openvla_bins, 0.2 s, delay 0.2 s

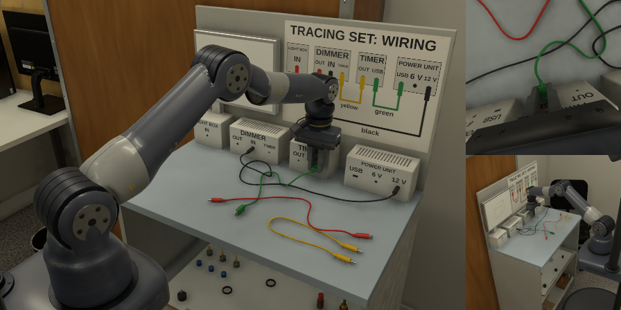R 225 31 1212, 3 88 47, -83 -24 50, 16. Base. Camera 663, -3 -88 -48

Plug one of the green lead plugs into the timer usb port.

127 128 127 128 128 128 19 128 128 128
